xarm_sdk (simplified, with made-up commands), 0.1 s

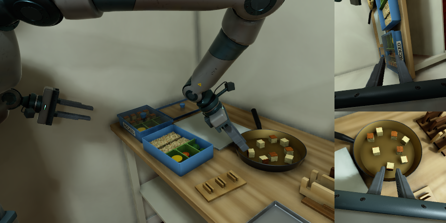R 271 -702 55, 0 -58 -82, -100 0 0, 30. L 375 -139 158, 42 -79 -44, -25 37 -89, 30. Base. Camera -441 -532 512, 91 10 -41, 7 -99 -9
right.set_servo_cartesian([271.1, -701.9, 54.7, 180.0, -35.1, -90.0])
right.set_gripper_position(201)
left.set_servo_cartesian([375.0, -138.6, 157.6, -116.4, -2.3, -150.9])
left.set_gripper_position(199)
base.move(0.0, 0.0, 0.0)

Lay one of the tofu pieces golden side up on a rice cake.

right.set_servo_cartesian([271.8, -704.4, 50.5, 179.9, -35.1, -90.2])
left.set_servo_cartesian([375.2, -138.9, 157.4, -116.4, -2.3, -150.9])
